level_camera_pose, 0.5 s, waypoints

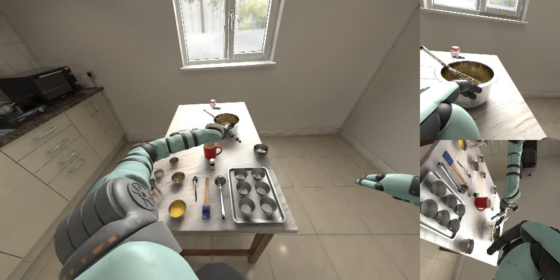R 354 297 172, 37 79 49, -80 0 60, 31, tips 13 10 104, 13 69 105, 5 37 62. L 119 461 610, 77 63 12, 19 -4 -98, 81, tips 13 28 92, 18 -107 93, 3 -107 93. Head 46 36. Camera 1432, -4 63 78, 100 6 0
R588574293537579549420500560031t500500500i500500500m500500500 L530615402577563512519496402081t500500500i500500500m500500500 E500500

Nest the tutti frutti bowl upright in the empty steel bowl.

L493609404572568511517499401081t500500501i500501500
